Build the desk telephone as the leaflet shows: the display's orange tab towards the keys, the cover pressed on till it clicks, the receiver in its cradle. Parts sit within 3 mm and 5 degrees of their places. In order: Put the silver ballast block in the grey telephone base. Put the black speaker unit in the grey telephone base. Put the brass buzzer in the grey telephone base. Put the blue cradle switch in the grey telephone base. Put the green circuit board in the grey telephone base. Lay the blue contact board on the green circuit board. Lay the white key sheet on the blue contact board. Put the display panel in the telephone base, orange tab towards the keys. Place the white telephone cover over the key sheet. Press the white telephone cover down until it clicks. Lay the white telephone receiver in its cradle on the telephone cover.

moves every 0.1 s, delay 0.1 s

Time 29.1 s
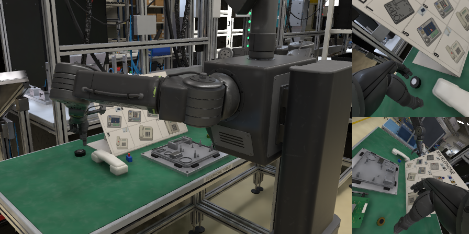C517 R531581589501600500404500472081t513490603i518589604m503590605r489590602l476588586e619530566 L412604536500600499531499405060t513497605i519424606m505424606r492466556l483467550e440540447

L488509515501503500500
L496507507
hold
hold
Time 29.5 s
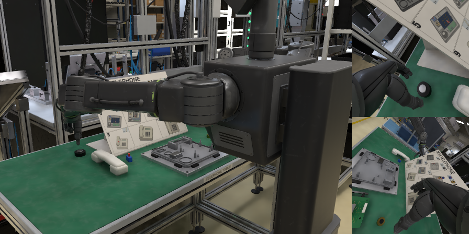C517 R531581589500600500404500472081t513490603i518589604m503590605r489590602l476588586e619530566 L407607542500600500527500404060t513497605i519424606m505424606r492466556l483467550e443545453

hold
hold
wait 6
L501498498
hold
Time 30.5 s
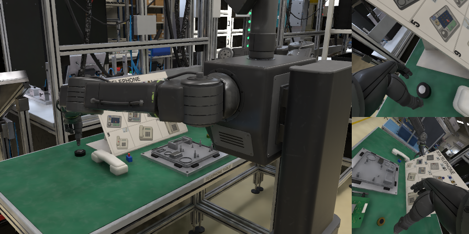C517 R531581589500600500404500472081t513490603i518589604m503590605r489590602l476588586e619530566 L407607542500600500527500404060t513497605i519424606m505424606r492466556l483467550e443545453

hold
hold
L500503498t500499500i500502500m500502500
L500507499i501500500m500501500
L500516499t500493500i500503500m500504499r500500499l500500499
